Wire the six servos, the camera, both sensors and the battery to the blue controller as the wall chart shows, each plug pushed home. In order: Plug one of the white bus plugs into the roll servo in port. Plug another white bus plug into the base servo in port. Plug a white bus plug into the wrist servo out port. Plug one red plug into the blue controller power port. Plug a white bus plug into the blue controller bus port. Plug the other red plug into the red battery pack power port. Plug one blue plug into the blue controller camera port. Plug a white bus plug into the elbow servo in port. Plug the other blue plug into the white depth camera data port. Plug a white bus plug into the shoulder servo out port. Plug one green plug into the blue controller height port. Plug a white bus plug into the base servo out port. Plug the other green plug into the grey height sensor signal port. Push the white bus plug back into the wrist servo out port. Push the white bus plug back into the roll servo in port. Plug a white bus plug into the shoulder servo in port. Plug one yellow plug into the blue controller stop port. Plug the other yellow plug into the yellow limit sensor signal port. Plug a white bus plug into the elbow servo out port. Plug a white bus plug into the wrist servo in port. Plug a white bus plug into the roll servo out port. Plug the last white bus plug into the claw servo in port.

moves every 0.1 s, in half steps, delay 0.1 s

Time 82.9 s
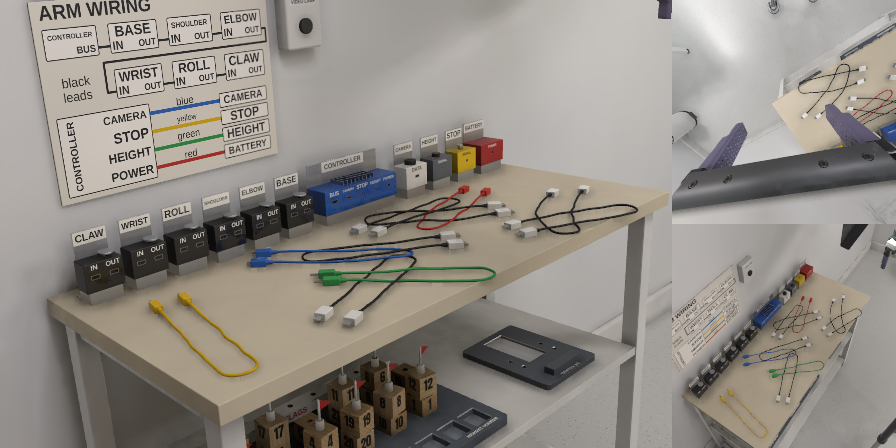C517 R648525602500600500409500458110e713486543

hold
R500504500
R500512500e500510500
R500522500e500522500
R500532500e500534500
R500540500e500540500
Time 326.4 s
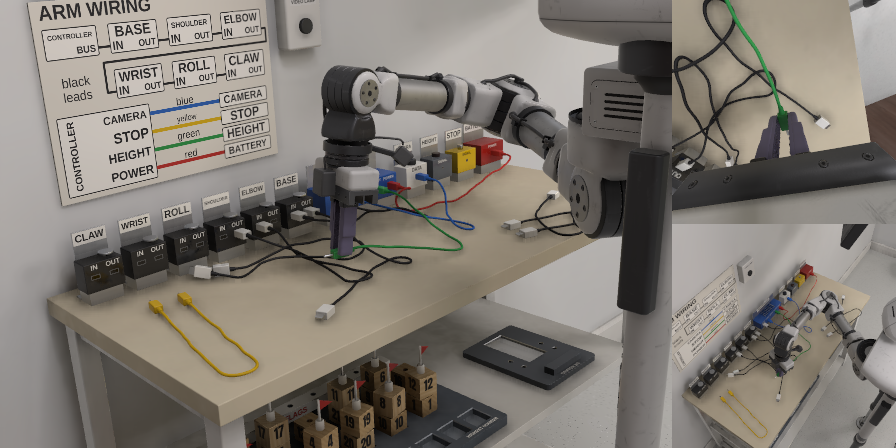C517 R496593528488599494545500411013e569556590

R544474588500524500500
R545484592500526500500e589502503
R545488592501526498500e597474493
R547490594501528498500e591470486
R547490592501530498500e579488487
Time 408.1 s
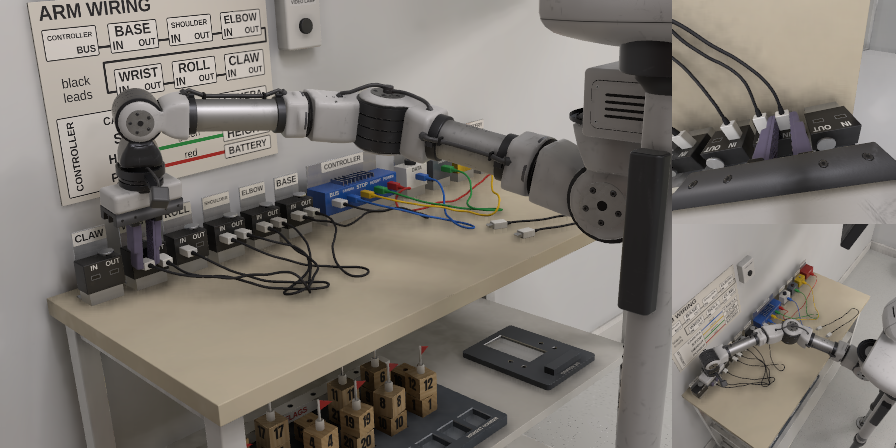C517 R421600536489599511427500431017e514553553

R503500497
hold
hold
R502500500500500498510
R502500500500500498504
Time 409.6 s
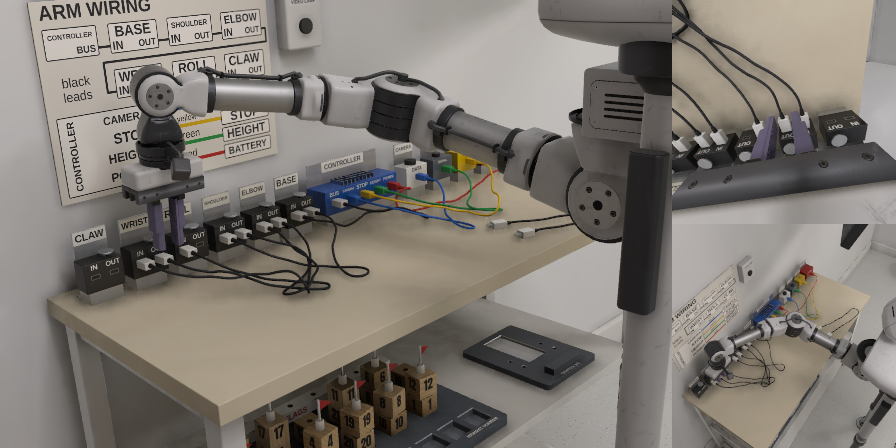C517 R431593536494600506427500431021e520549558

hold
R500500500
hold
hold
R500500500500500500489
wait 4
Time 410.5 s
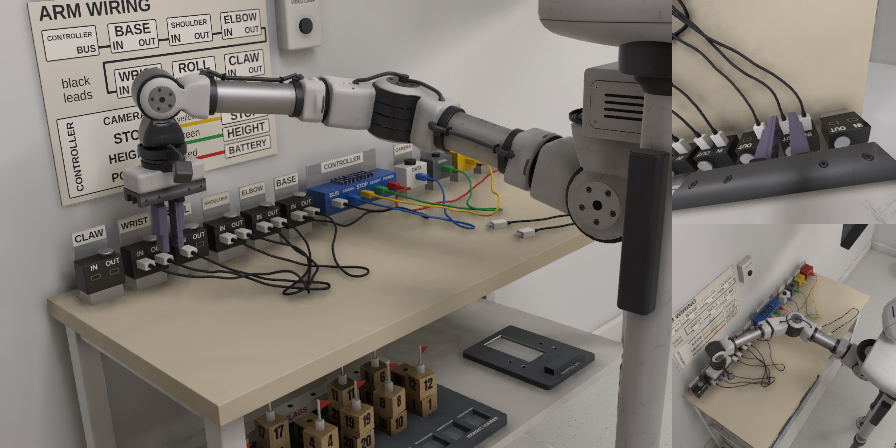C517 R431594536494600506427500431010e520550559

hold
R500508500
R499520502500502500500
R499530502e501508504
R498530500
R500522500
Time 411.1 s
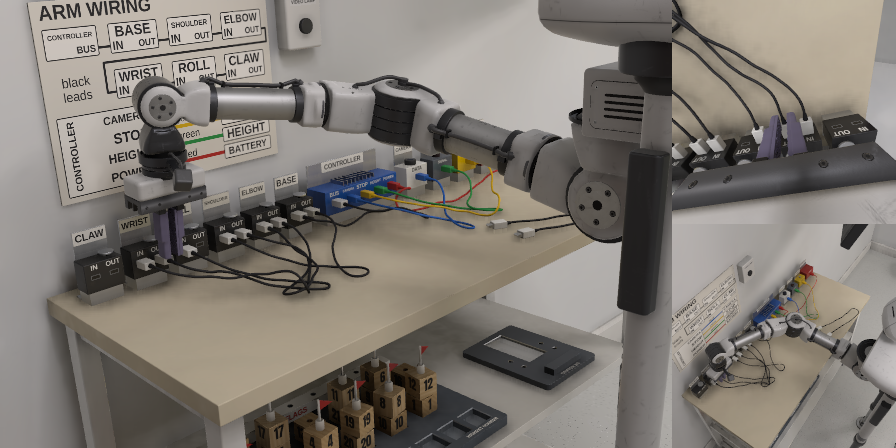C517 R431598536494600506427500432010e520551560

hold
hold
hold
R495500505
R492500508
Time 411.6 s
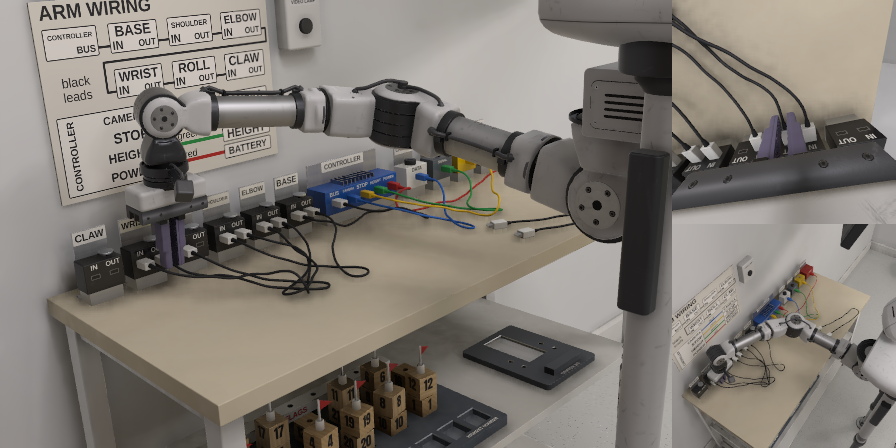C517 R431601536494600506427500432010e520552560

R492500510
R493500512
R492500510
R494502510500502502500
R500502502
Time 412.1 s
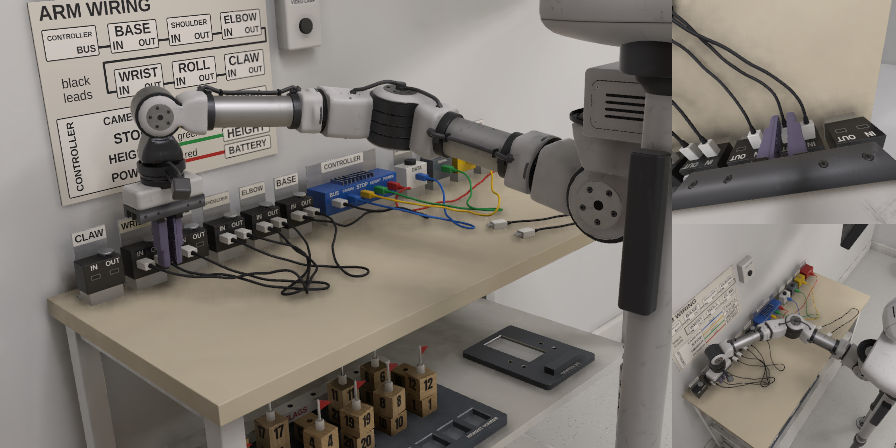C517 R430600537495600505427500432010e519553559

R505502497
R507502494
hold
hold
hold
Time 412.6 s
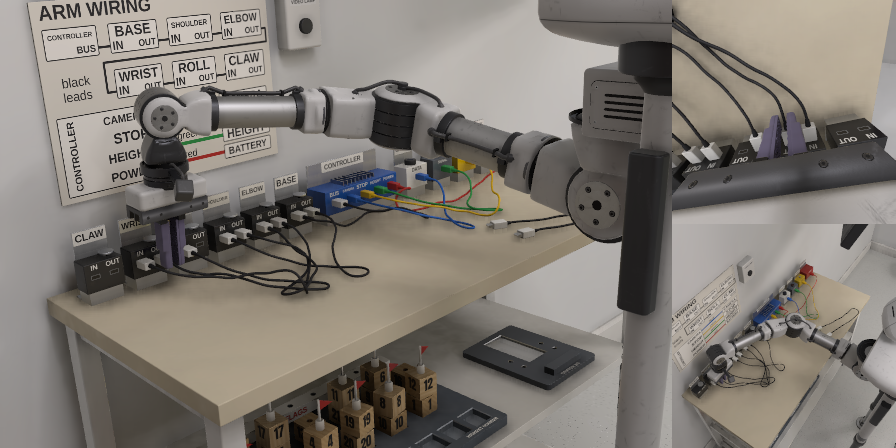C517 R431601536494600505426499432010e520553560

hold
R500496500
R501474498
R505450497e502470493
R523442494500496500500
R546448495500494500500
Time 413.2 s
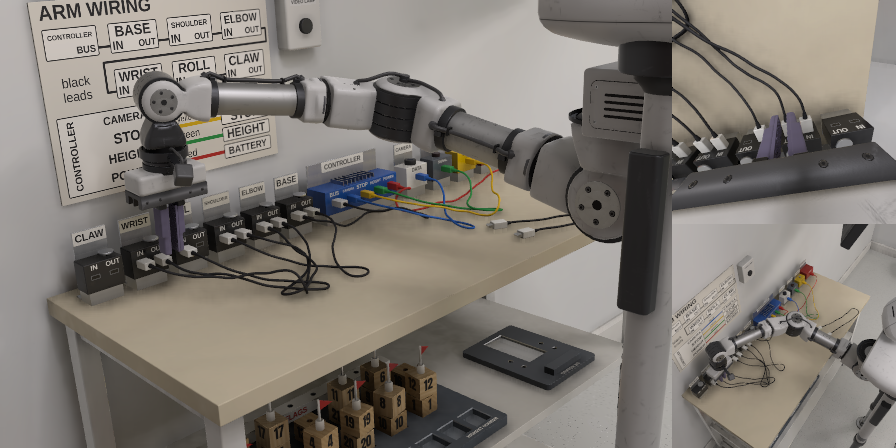C517 R432593536494600505427499432010e520550560

R572468507500490500500
R591486519502484500500e577486562
R597498526502480500500e588494565
R597504528500478500500e589502561
R597508528500476500500e592508556
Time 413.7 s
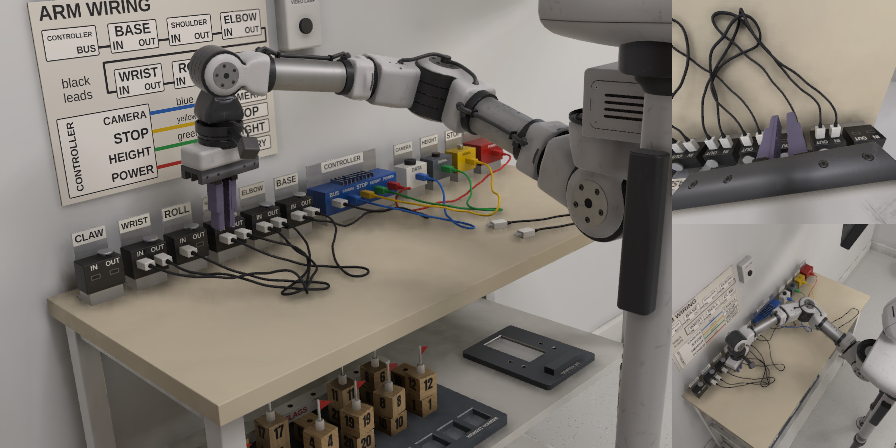C517 R454587540492599506437500423010e537545573

R600508529500474500500e592510550
R598508530500472500500e595514545
R598506530500470500500e598518538
R597506528500470502500e598524532
R597506528500470502500e603526527
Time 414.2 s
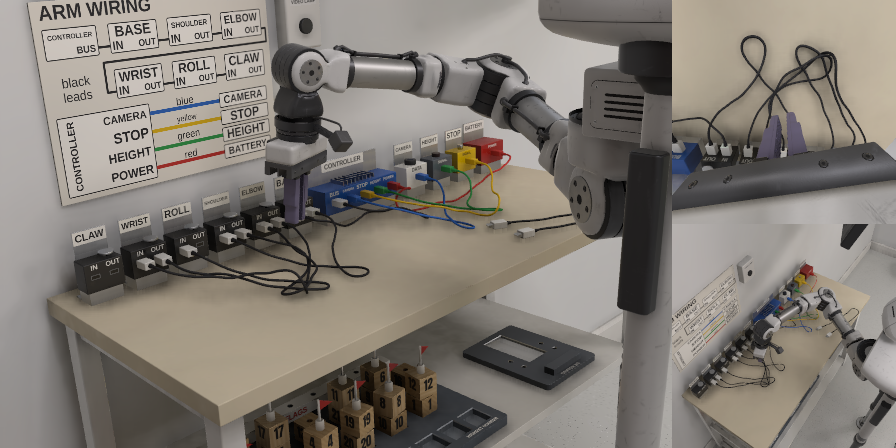C517 R480589548489599504459499409010e563548586

R597508528500468500500
R597508528500468500500
R598506530500468502500
R598506530500468502500e613534497
R598506530500468500500e619508483
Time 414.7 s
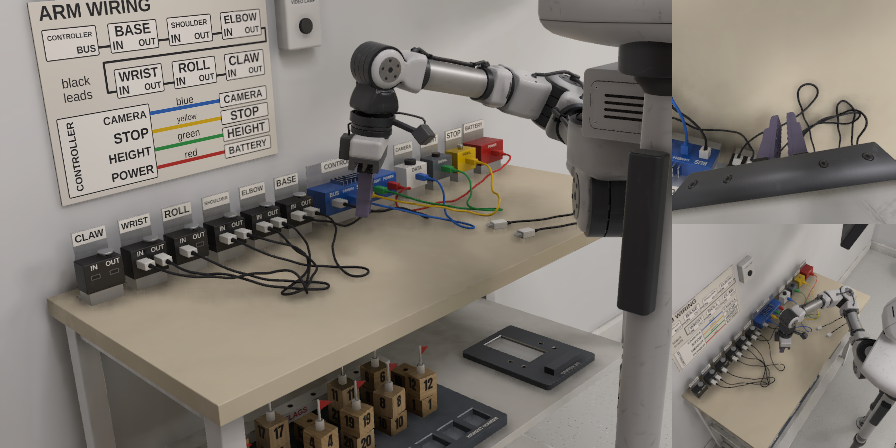C517 R507590556485599502487500401010e592557591

R597506528500468500500e624514476
R595506528499470502500e612530469
R596506530499470502500e617524457
R598506530499470502500e613524448
R597506528500472502500e609518439
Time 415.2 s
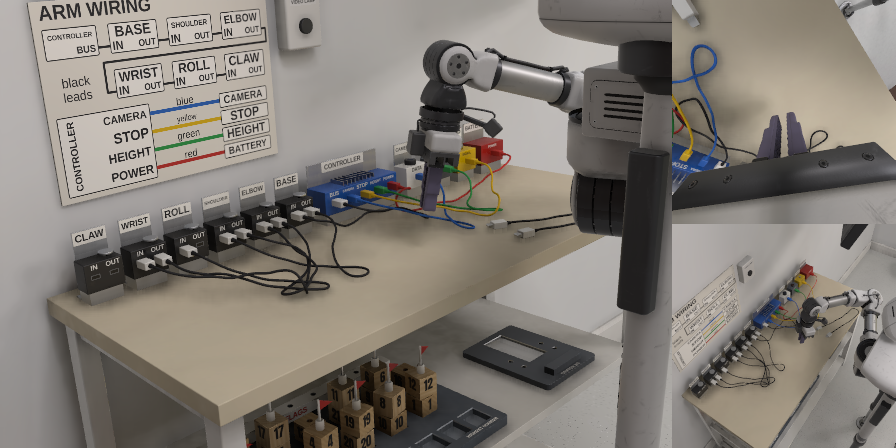C517 R533592565483598497516500401010e624563584

R595506528498474500500e603512432
R597506528498476500500e596498421
R598506530500478500500e589504419
R595508528500480500500e577500418
R587516526498482500500e567502420
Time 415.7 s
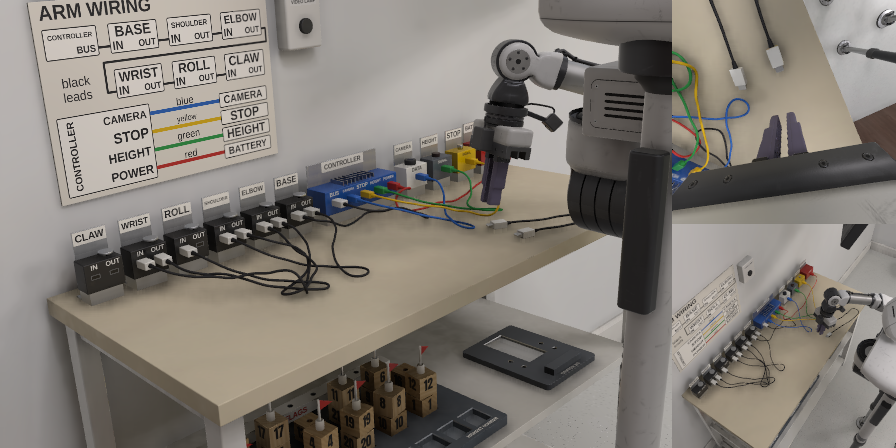C517 R560594573482598493538500408010e652567564

R575524521500486500500e552498428
R548530513500492500500e533504451
R522530507500496500500e513512478
R507520502e504510493
hold
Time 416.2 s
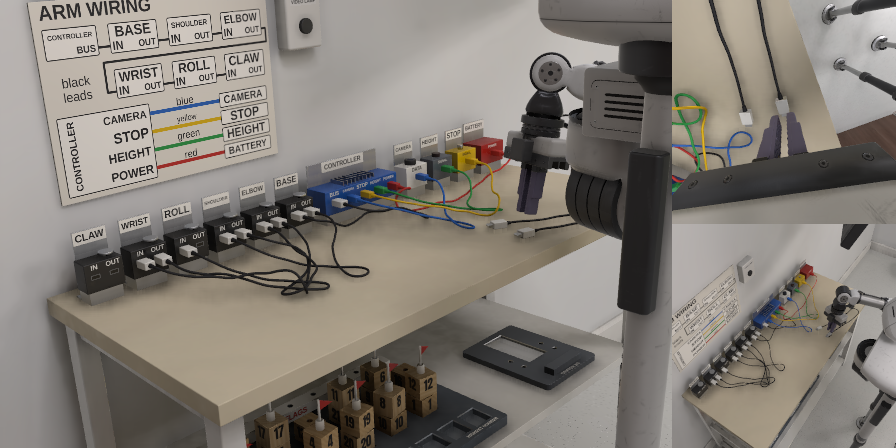C517 R574601577482598490547500412010e664568549

R500500500
hold
hold
R500500500500500500519
hold
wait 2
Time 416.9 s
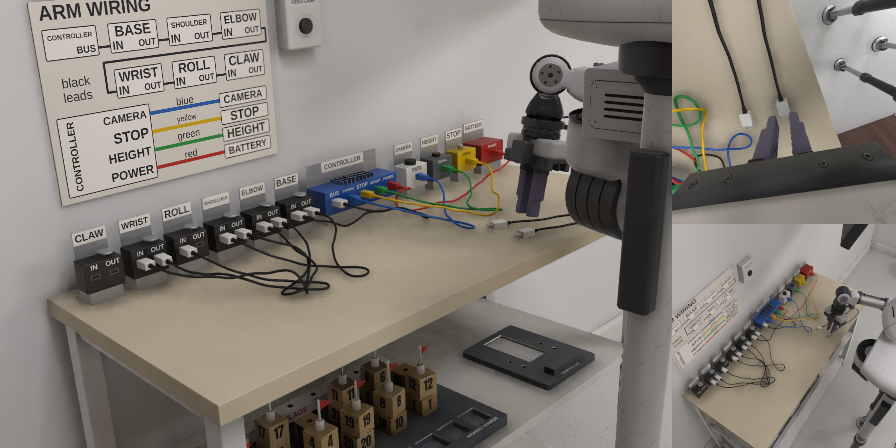C517 R574601577482598491547500412024e664569549

hold
hold
R500504500
R500514500
R500520500
R500522500
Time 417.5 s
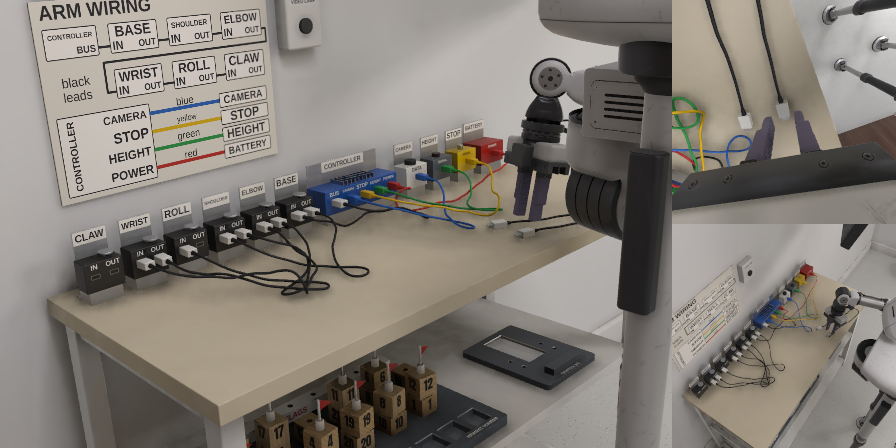C517 R574603577482598490547500412029e664570548

R500522500
R500522500
R500520500
R500520500
R500516502
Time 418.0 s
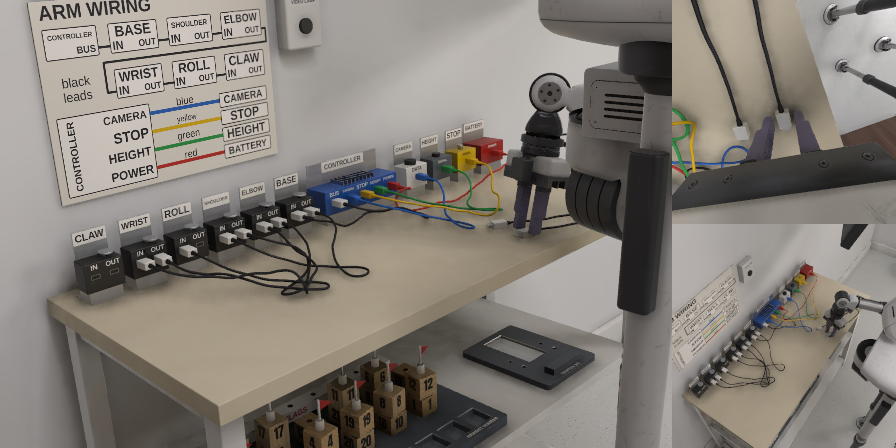C517 R574609577482598490547500412029e665573548

hold
hold
R500502500500500500471
hold
hold
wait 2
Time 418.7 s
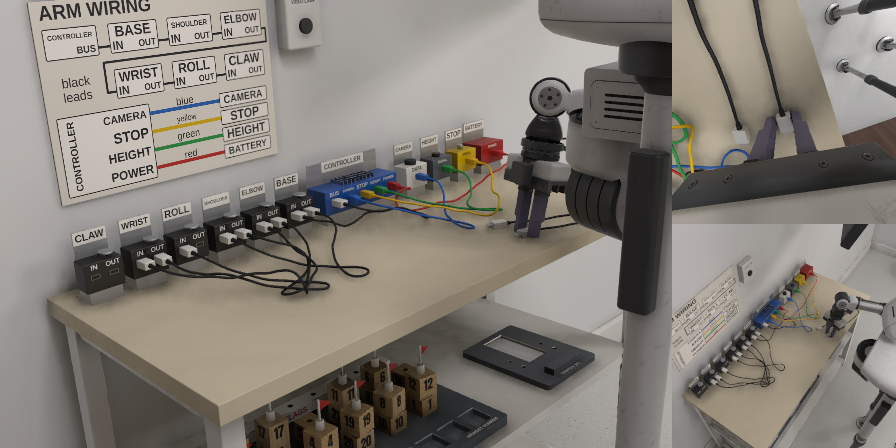C517 R574610577482598491547500412018e665575548

hold
R502498500
R500472500500502498500e501474504
R498442500500504500500
R493416496500508500500
R485406487500512500500e490436511
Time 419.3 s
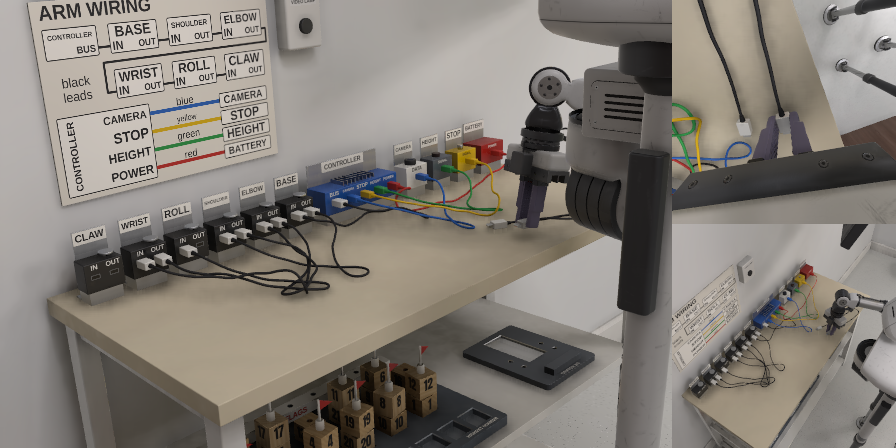C517 R574604577482598491545500411017e665570548

R465418467500516500500e483430514
R444436448498520500500e476430520
R431454436498520500500e469430524
R425466430500522500500e463428525
R425472428500524500500e457426525
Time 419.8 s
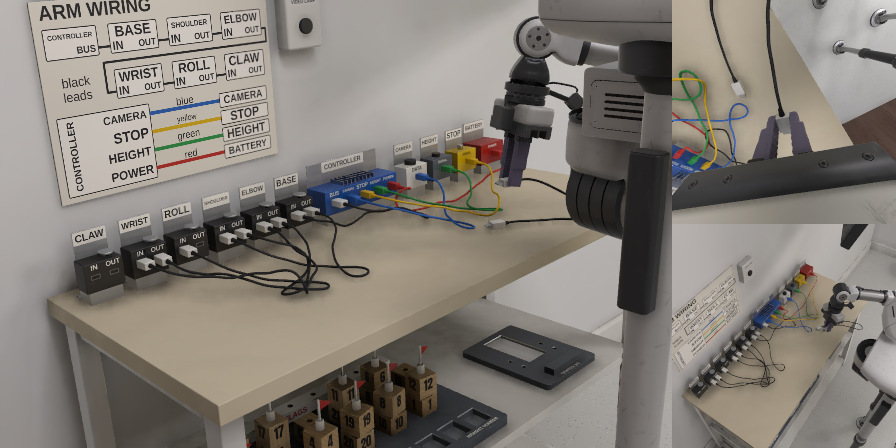C517 R563584567482598494531500405017e659551553

R423474428499524502500
R418476433499526502500e428446550
R412480441498526500500e405466574
R406484451500526500500e384476583
R403486456500528502500e371482579
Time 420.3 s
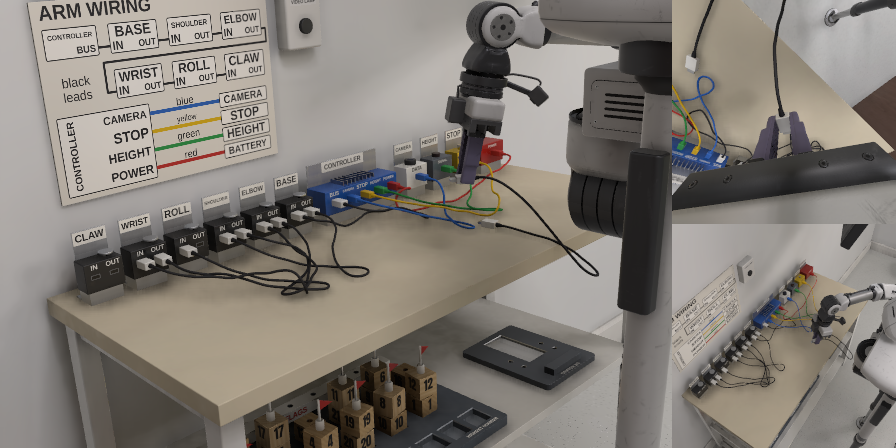C517 R541577548481598498508500400017e640534565

R403488458500528502500e364484566
R402488460500528502500e356488553
R402488460500530502500e352496542
R402490460500530500500e351502530
R402490460500528500500e350510518
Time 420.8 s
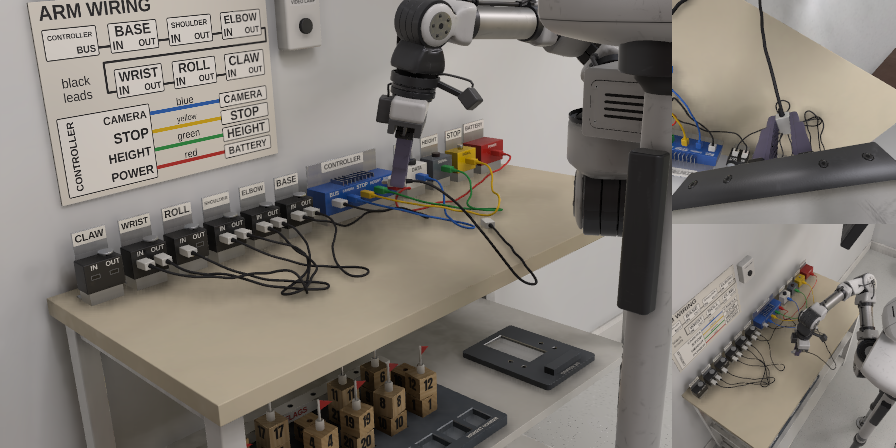C517 R515573537481598504480500402017e602530581

R402488460500528502500e352518507
R400494469500528502500e359526497
R398502479500528502500e382512481
R402516501500526502500e418500477
R405528525500524502500e440500480
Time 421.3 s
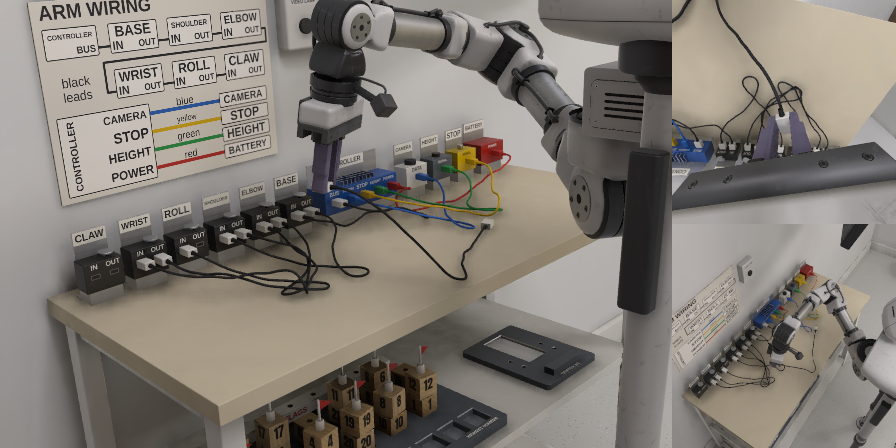C517 R488572527483598509455500411017e563534581

R409538542500524502500e451508485
R413544550500522502500
R418544553500522502500
R418546553500520502500
R422554552500518500500e454526487
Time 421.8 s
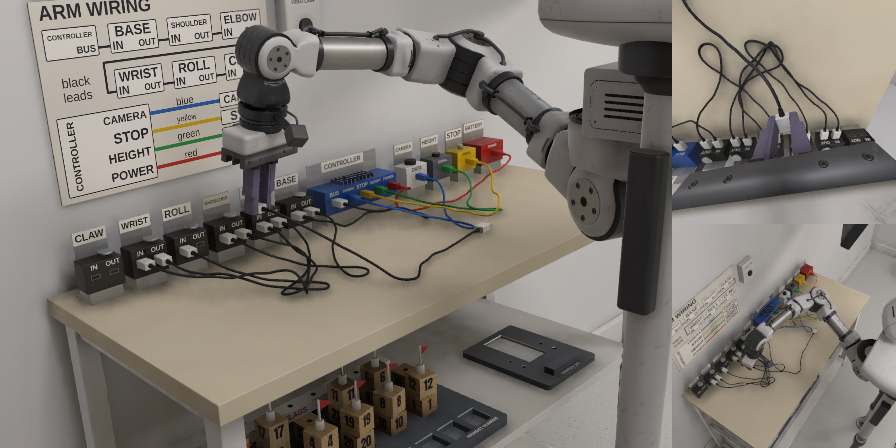C517 R463581537485598512436500423017e548537576

R429562548500516500500e457526486
R450568539500510502500
R472570529500506502500
R481548523
R484520520
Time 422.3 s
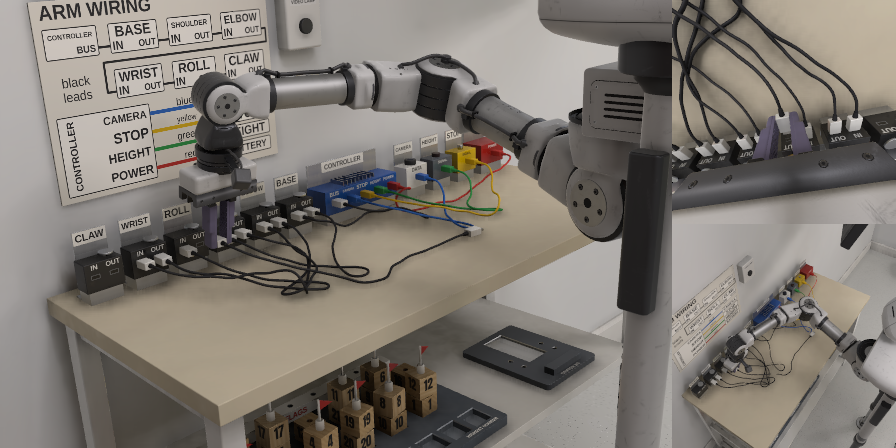C517 R447598547487598514427500431017e538546574

R493504512
hold
R500500502
hold
hold
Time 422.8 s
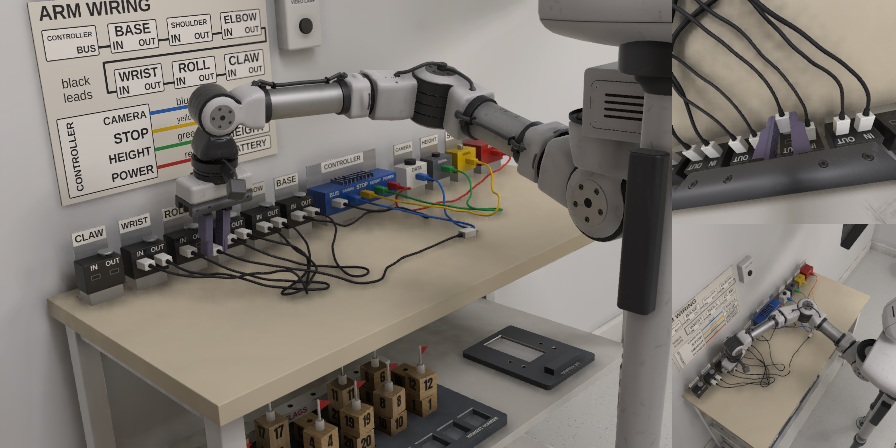C517 R445601549487598514427500432017e537548574

hold
R493500506
R488500511
R490500511498500500500
R492500508
R492500508
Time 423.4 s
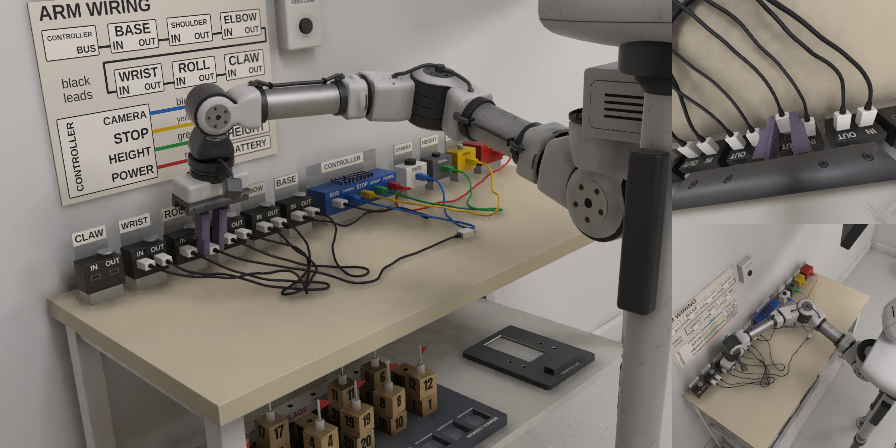C517 R443601551487598514427500432017e536549574

R492500508
R489500513
R484500520e492498494
R484500518
R487502515503502503500
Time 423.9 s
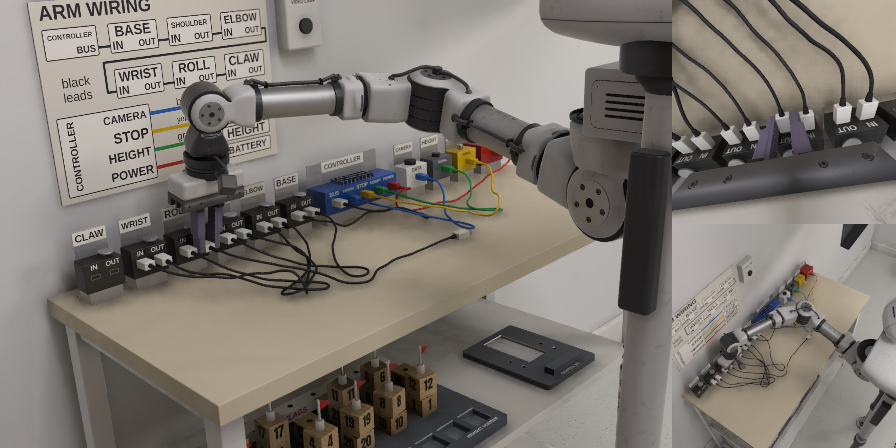C517 R441601553488598512427499431017e535549572

R495500505
R500502500
R502500500
hold
hold
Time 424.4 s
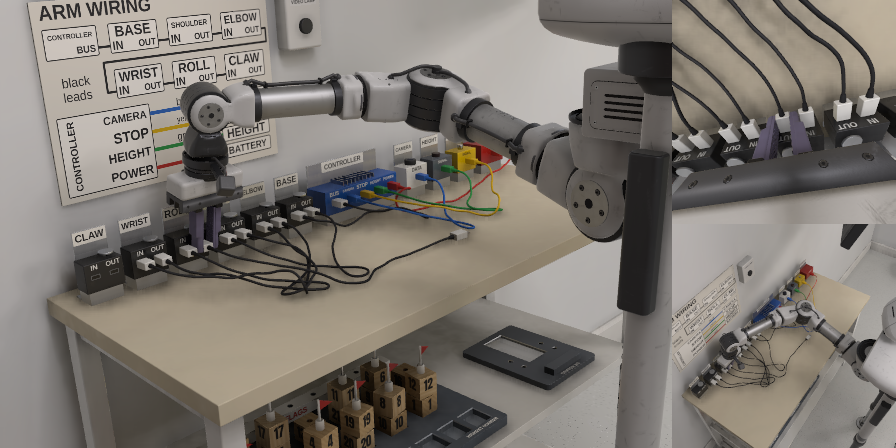C517 R440601554486598514427499432017e535549573

R500500500500500500510
R500500500500500500504
R503486497
R507462494
R519442491500504500500
R535440493500508500500e526460504
R561458504500518500500
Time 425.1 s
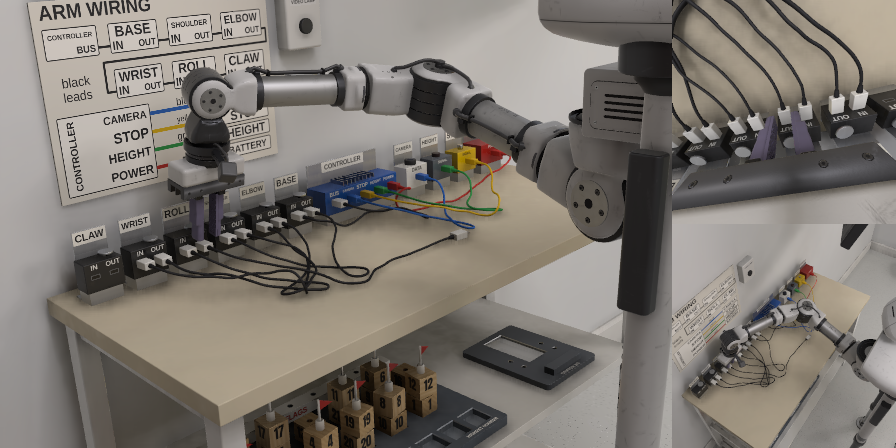C517 R442594553486598514426499433021e536546573

R584478515500528500500
R598496522500536498500e578480533
R601504525500544498500e581480530
R601508525500548498500e582482525
R601510525500552498500e576502527
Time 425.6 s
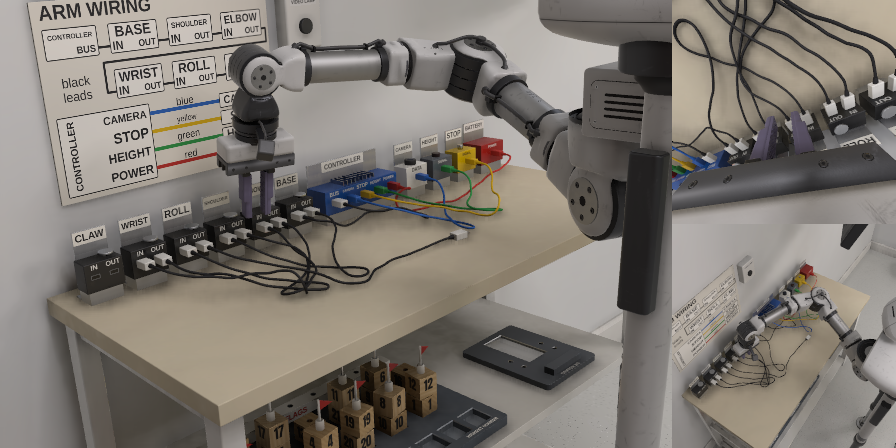C517 R465588557491598517410499456021e554538580

R601510525500554498500e573520528
R599508526500556500500
R599508526500558500500
R601508525500558498500
R601508525500558498500e584488500
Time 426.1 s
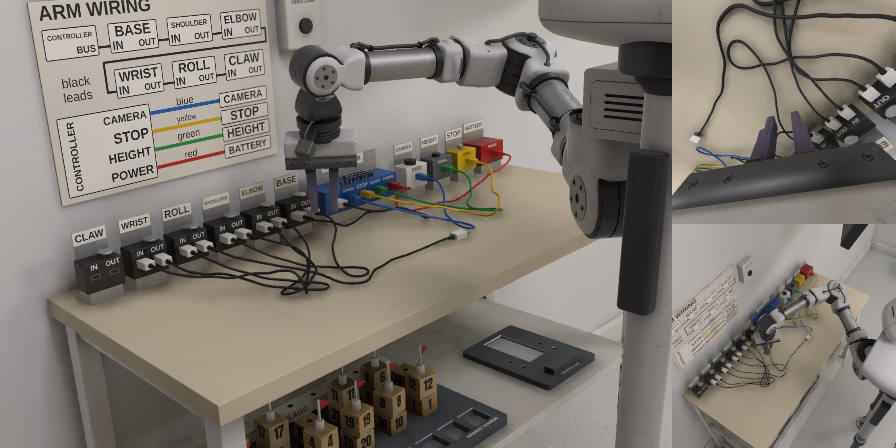C517 R492590564500598520400499506021e576539586

R599508526500558498500e587486495
R599508526500556498500e588490491
R599508526500552498500e591494486
R601508525500548498500e594498481
R601508525500546498500e595502477
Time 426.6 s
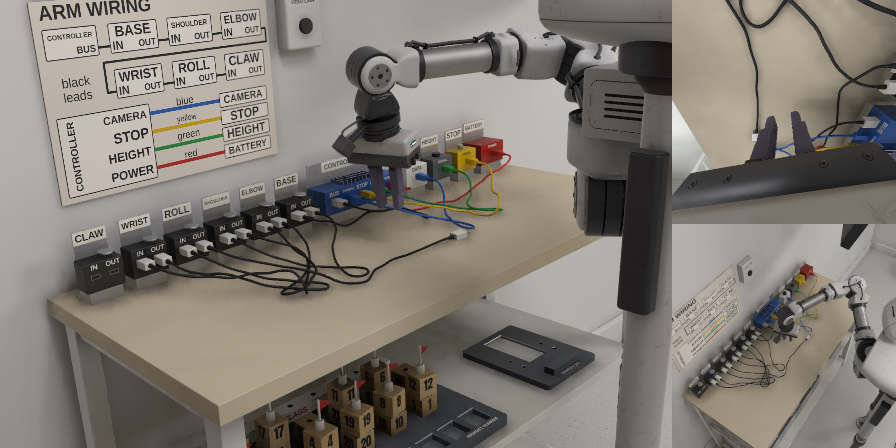C517 R519593572510598517417499555021e600536584

R594514525500540500500e592506474
R588522522500534500500e584510472
R568528517500524498500
R537534510500514498500
R515528504
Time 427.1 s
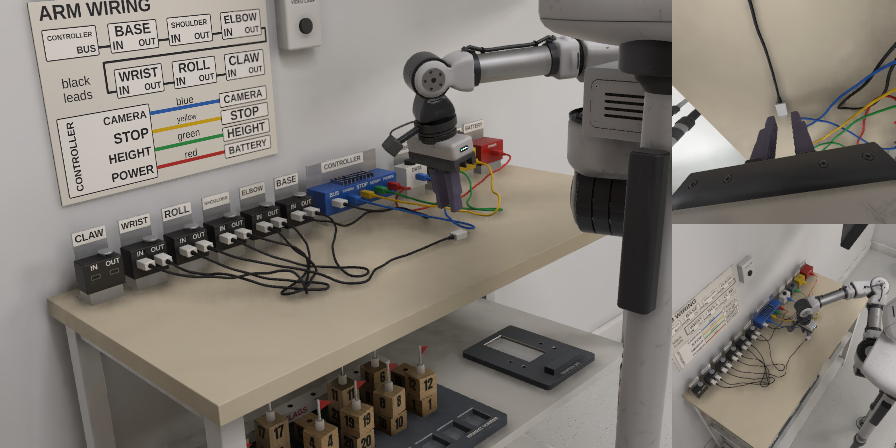C517 R543597578516598512441500580021e624539578

hold
hold
R498500500
hold
hold
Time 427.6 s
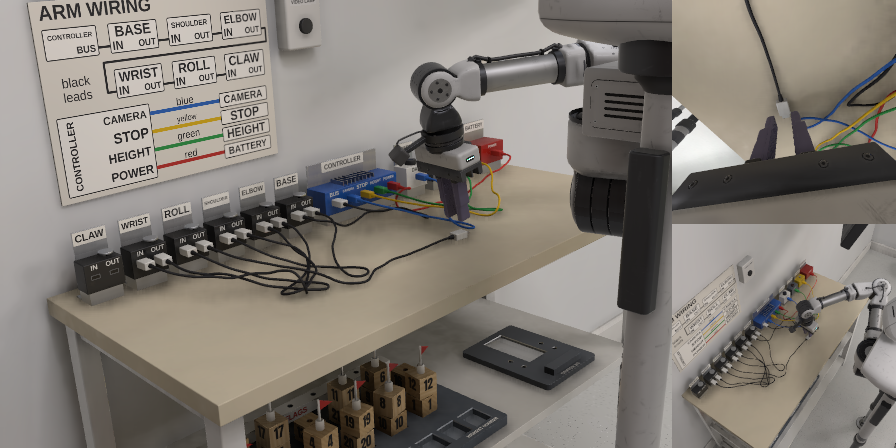C517 R545601579516598511443500582021e626540578

hold
R500508500500500500508
R500518500
R500522500
R500522500
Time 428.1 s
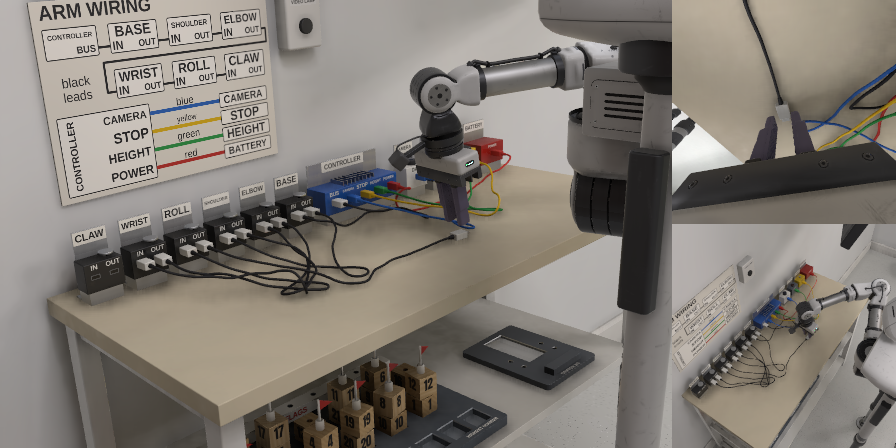C517 R545604579516598511443500582026e626541578

R498522500
R500522500500498500500
R500520500
R500518500
R500512500
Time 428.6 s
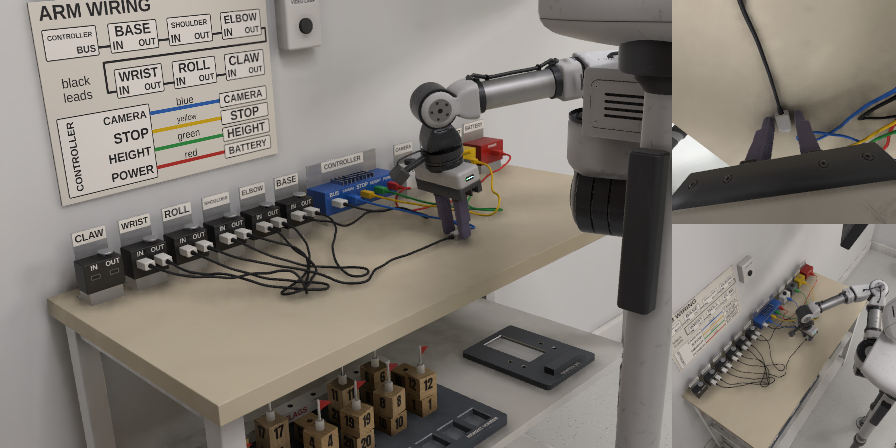C517 R545609579516598512442500581029e625544579

hold
hold
R500502500500500500471
hold
hold
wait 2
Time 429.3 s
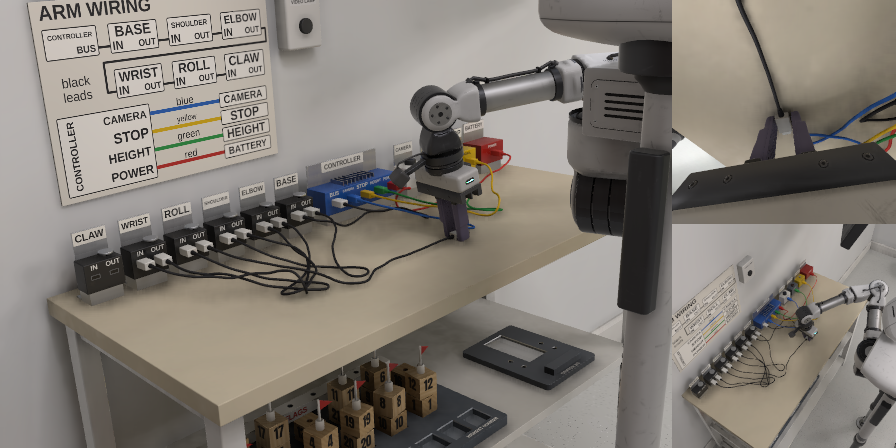C517 R545610579516598512442500581018e625545580

hold
R500488500
R500462502498498500500
R498432500500494500500e505468486
R493412498500488500500e498458484
